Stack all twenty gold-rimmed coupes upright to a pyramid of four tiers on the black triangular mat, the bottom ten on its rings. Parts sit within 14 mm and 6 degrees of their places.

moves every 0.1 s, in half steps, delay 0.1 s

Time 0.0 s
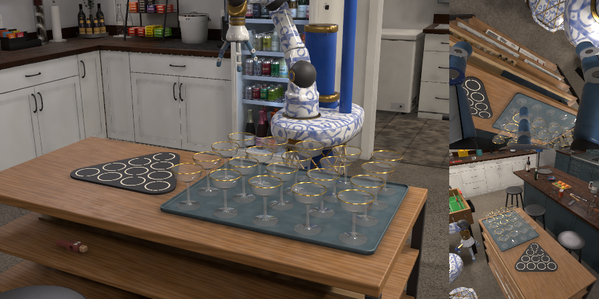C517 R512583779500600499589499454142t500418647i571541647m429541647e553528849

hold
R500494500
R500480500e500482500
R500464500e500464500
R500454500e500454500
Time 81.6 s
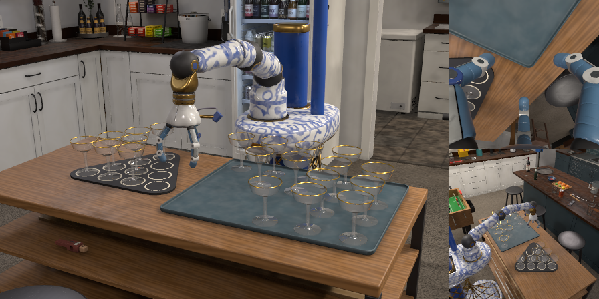C517 R473619608497600493452493412090t500447647i546526647m454526647e522560679

B499546500
B500550500
B500552500
B499552500
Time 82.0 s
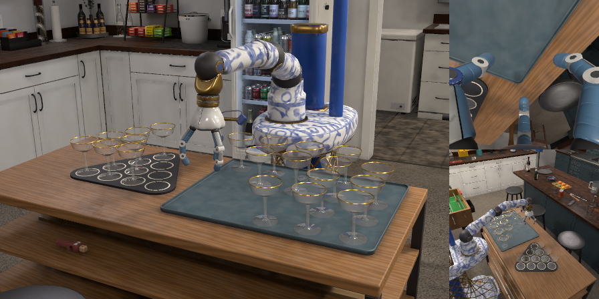C517 R491619598497600493452493412090t500447647i546526647m454526647e540560669

B499551499
B499549499
B500545500
B500539500
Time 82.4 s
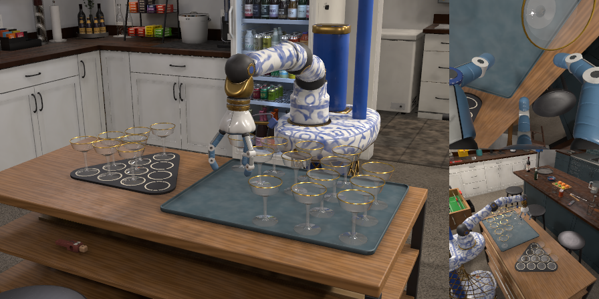C517 R510619589497600493452493413090t500447647i546526647m454526647e559560660

B499533500
B499525500
B500517500
B500509500
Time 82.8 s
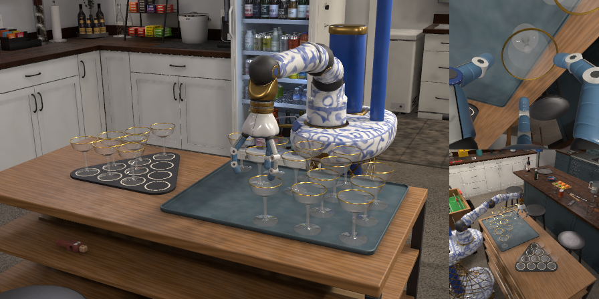C517 R522619583496600493452493413090t500447647i546526647m454526647e569560655

hold
hold
hold
hold
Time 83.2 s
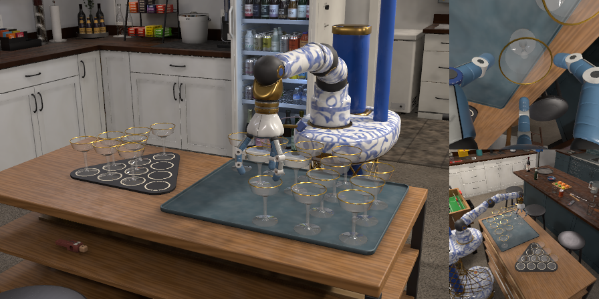C517 R523619582497600493452493413090t500447647i546526647m454526647e569560654

hold
hold
R506506495t500497500i503502500m497502500
R511512493
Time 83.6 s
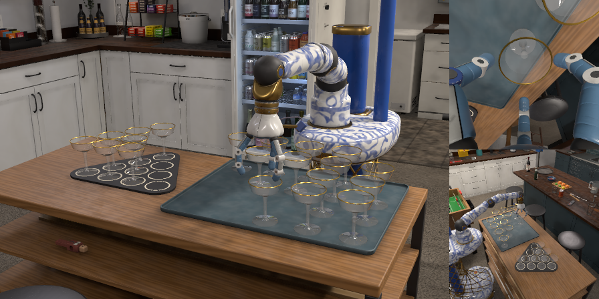C517 R523619582497600493452493413091t500447647i546527647m453527647e569561654

R508516494m498501500
R503520499
R500524500
R501524498
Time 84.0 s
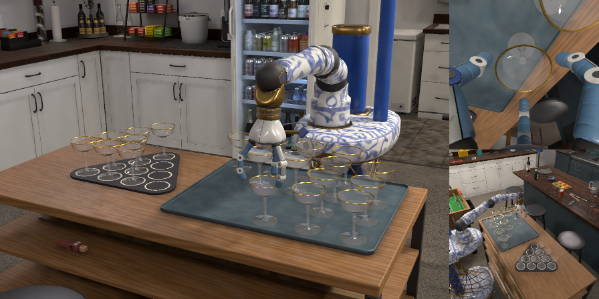C517 R524624581497600493452493413096t500444647i548528647m452528647e571562654

R501518498
R498512499
hold
hold
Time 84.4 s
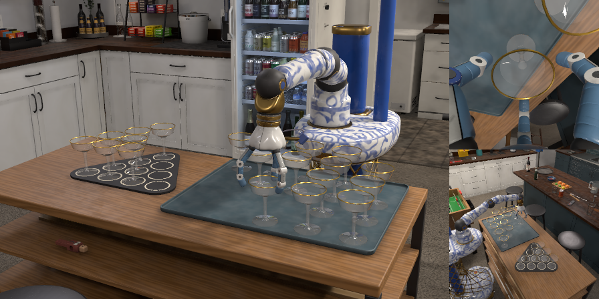C517 R524627581497600493452493413096t500444647i548528647m452528647e571563653

hold
hold
hold
R502500501
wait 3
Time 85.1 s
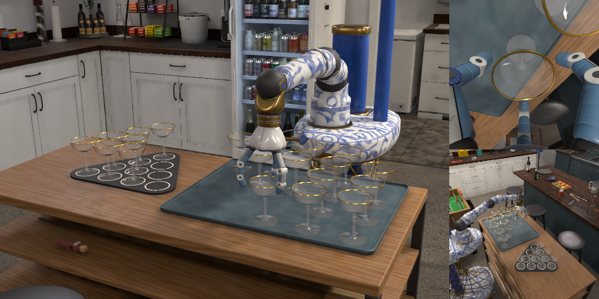C517 R524627581497600493452493413096t500445647i548528647m452528647e571563653

Rt500503500i498499500m502499500
Rt500509500i493496500m507496500
Rt500512500i490494500m510494500
Rt500506500i494497500m506497500
Rt500503500i495497500m505497500
Rt500507499i490494499m510494499
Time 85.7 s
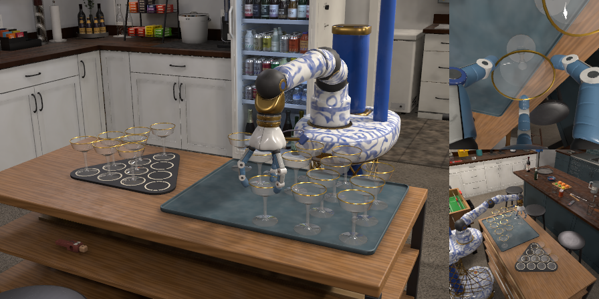C517 R524627581497600493452493413076t500455646i540523647m459523647e571563653

Rt500511498i485492497m515491497
Ri486492497
R500496500
R499480502m514493497
R499466504
R491466514
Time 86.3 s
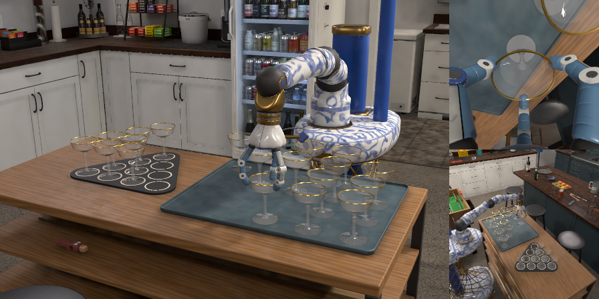C517 R524623581497600493452493413076t500455646i540522646m460523647e571562654

R479472529
R463480553
R448484572
R441486584e505454518
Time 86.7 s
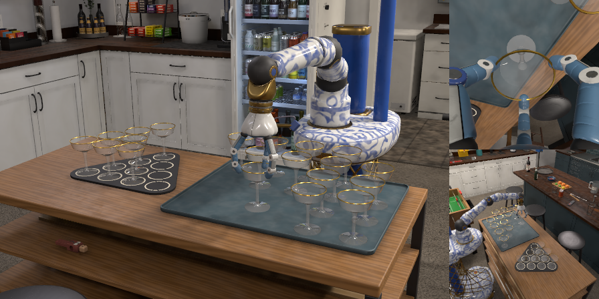C517 R517619591497600493452492413076t500455646i540522646m460523646e573552657

R435486589
R434486591
R434488593
R436488593503500499500
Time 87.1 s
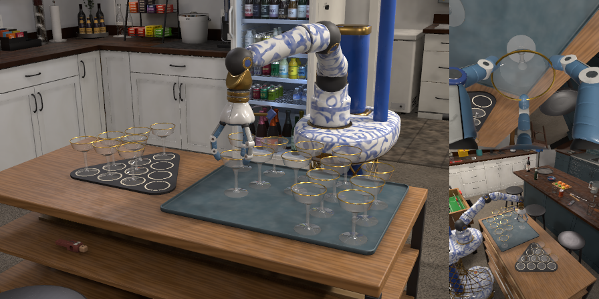C517 R503616611496600493452492413076t500455646i540522646m460523646e571543663

R436488591
R434488591e470482524
R434488591e468486524
R436488591e465488527
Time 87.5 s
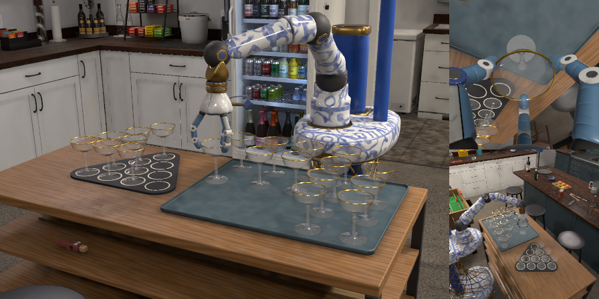C517 R489614630497600493452492412076t500455646i540522646m460523646e564538668

R436488591e462490528
R434486591e458494529
R434488591
R436490591i487494498m513492498
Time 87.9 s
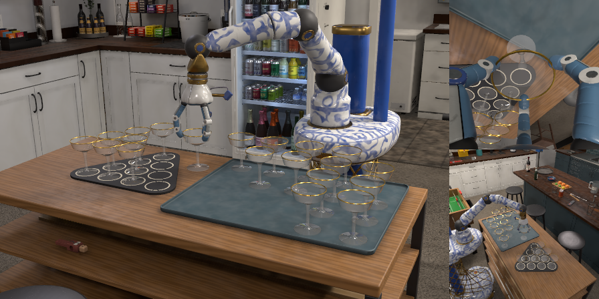C517 R474612650497600493452492412076t500455646i540522646m460523646e554537675

R436490591
R436488591
R436490591
R436498591502500501500e443522535
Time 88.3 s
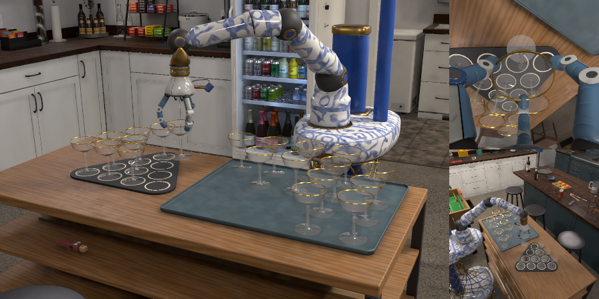C517 R461610669497600493452492412076t500455646i540523646m459523647e543538683

R437508589e443528535
R444526579e448528534
R453540569e455528530
R469542547500500500500e467526519
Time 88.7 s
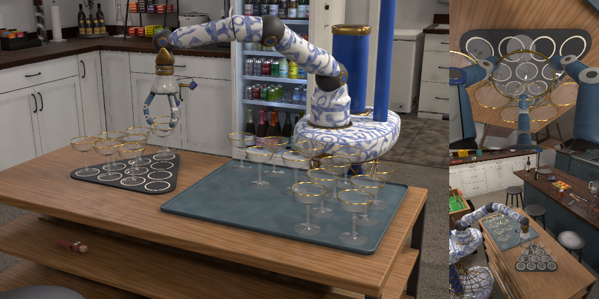C517 R448615687497600494452493412076t500455646i540523646m459523647e532544691

R484536526
R495520511
R499506504
hold
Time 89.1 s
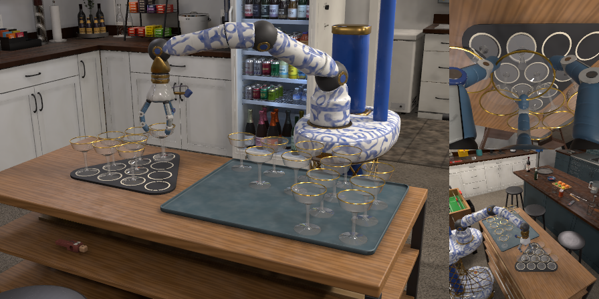C517 R446620691497600494452493412076t500455646i540523646m459523647e529547692

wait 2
R500504500i488492498
R498508499
R496510499
R499510497
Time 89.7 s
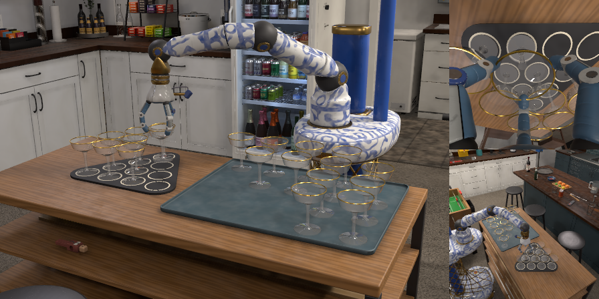C517 R446621690497600494452493412076t500455646i540522646m460523647e528548692

R498510499
R498510499
R500510500
R502510501
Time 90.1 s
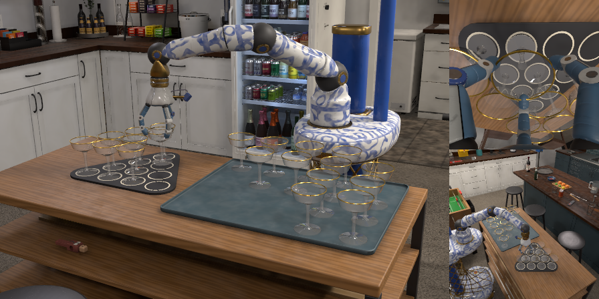C517 R445624690497600494452493412076t500455646i540522646m460523647e528549692

R500510500
R500508500
R500504500
hold
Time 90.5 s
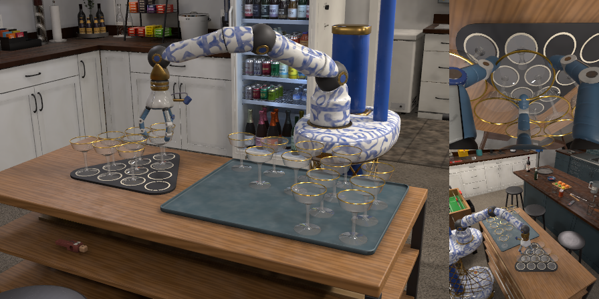C517 R445626690497600494452493412076t500455646i540522646m460523647e528549692

hold
R500500500t500506499i492496499m508496499
Rt500501500i499499500m501499500
Rt500499500i501500500m499500500
Rt500499500i501501500m499501500
Rt500498500i501501500m499501500
Rt500498500i502501500m498501500
Rt500494500i504503500m496503500
hold
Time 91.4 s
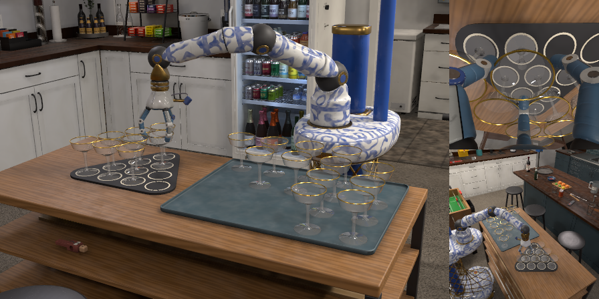C517 R445626690497600494452493412082t500451646i543524647m457524647e528549691

Rt500497500
hold
R500494500
R501476503
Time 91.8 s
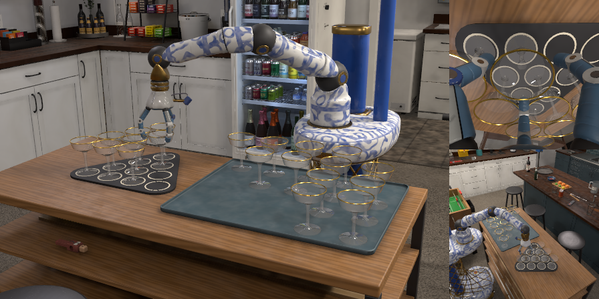C517 R445626690497600494452493412090t500447646i546526647m454526647e528549692

R504462499
R509462492500502500500
R517472480
R533482462498504499500
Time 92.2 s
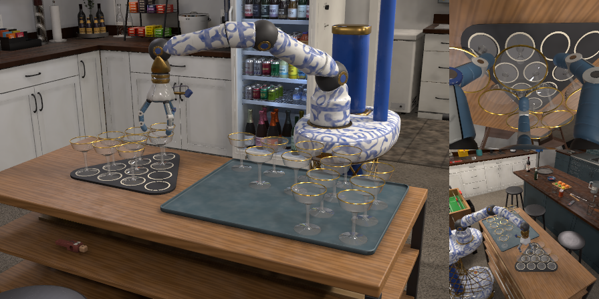C517 R447618688497600494451493413090t500447646i546526647m454526647e530545691

R549488444498506499500e547474464
R562486429496510499500e557472457
R568486421496510499500
R571488419498510499500
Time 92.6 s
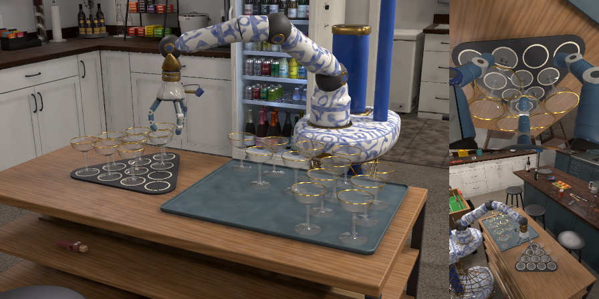C517 R460616674496600491446491416090t500447646i546526647m454526647e542539683

R569488419498510499500
R569488419496510499500
R569490419496508499500e559484472
R571490419497508497500e558490474
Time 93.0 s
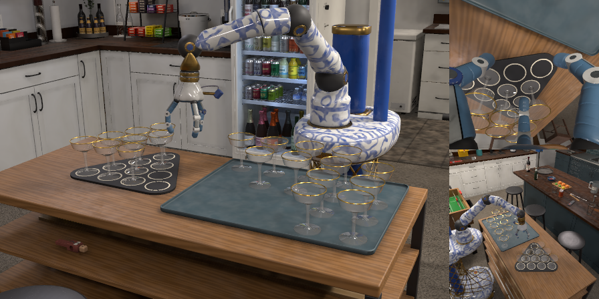C517 R475614657496599490440489421090t500447646i546526647m454526647e556533677

R571488419497510497500e557490478
R571488419496510499500
R571490419496510499500
R569490419496510499500
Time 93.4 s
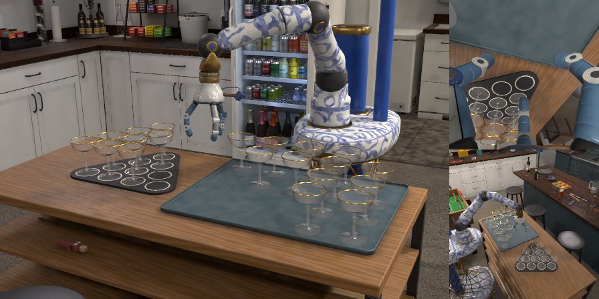C517 R490611639496599488434488426090t500447646i546526647m454526647e568531673

R569488419496508499500
R569488419496508499500e548506481
R569490419496510499500
R572492417496510499500
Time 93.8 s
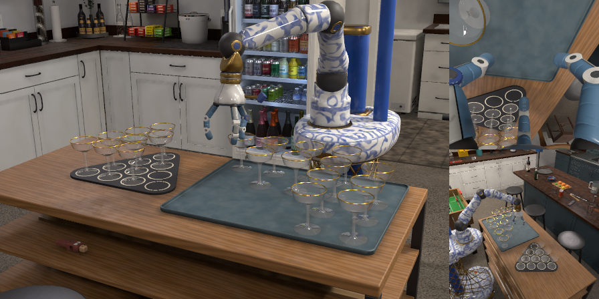C517 R505609621495599486429487431090t500447646i546526647m454526647e578532669

R570492417496510499500
R569498419496510499500
R570502417496508499500
R570502417496508499500e532528476
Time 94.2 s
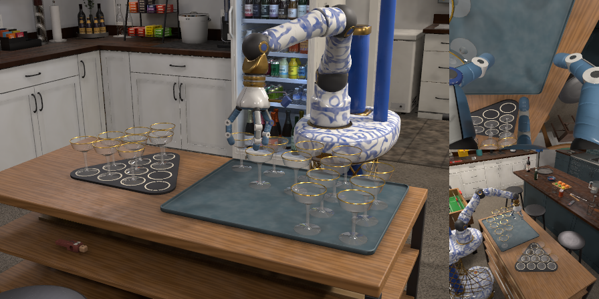C517 R520608603495599484424486436090t500447646i546526647m454526647e586535665

R570502417496510499500e529534473
R570504417496510501500e524534476
R569506419494508500500e520534477
R567508418494508498500
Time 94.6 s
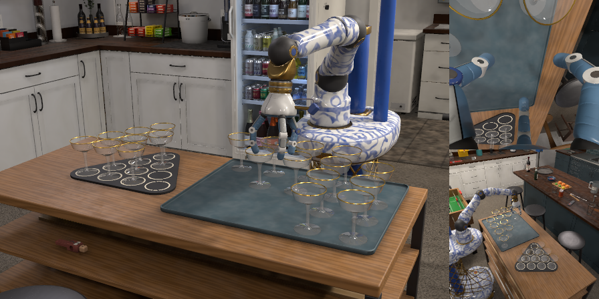C517 R535609585494598483420485443090t500447646i546526647m454526647e591543659

R565514419496510499500
R560522428496508501500
R549530442496506501500
R530532463496506499500
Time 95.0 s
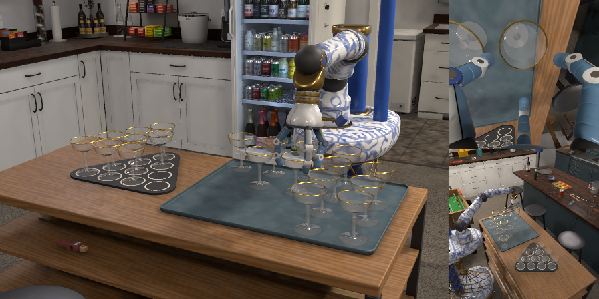C517 R548613570493598482416484448090t500447646i546526647m454526647e591553654

R512528481
R504516495
hold
R500498500498500499500
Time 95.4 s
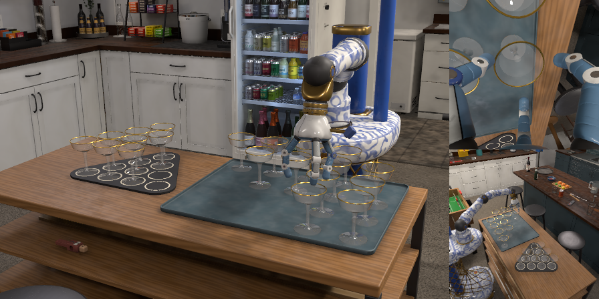C517 R550617568493598481415484450090t500447646i546526647m454526647e591556653

hold
R498506499t500496500i503502500m497502500
R497520501
R498534499
